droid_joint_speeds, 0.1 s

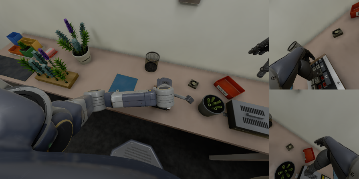R joints 59 81 -52 98 65 -96 25, 513 -314 1165, 0 0 -100, 100 0 0, 96, tips 15 -12 123, 21 106 124, 4 106 125, -13 107 122, -28 104 102. L joints 8 38 -77 96 -6 -89 72, 465 -44 902, 16 -1 -99, -99 -2 -16, 24, tips 15 -21 123, 15 -76 126, 6 -43 74, -10 -40 66, -21 -39 59. Torso joints 623. Base. Head 17 59. Camera 94 19 1469, 50 15 -85, 30 -95 0

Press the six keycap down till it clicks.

[-0.01, 0.00, 0.00, -0.02, 0.00, 0.01, -0.01, 0.00, 0.000, 0.000, 0.000, 0.000, 0.000, 0.000, 0.000, 0.000, 0.000, 0.000, 0.000, 0.000, 0.000, 0.000, 0.000, 0.01, -0.04, -0.02, -0.06, -0.03, 0.07, 0.02, 0.72, -0.005, 0.012, 0.009, 0.000, 0.000, 0.000, 0.000, 0.000, 0.000, 0.000, 0.000, 0.000, 0.000, 0.000, 0.000, -0.002, 0.000, 0.000, 0.00, 0.00, 0.00]
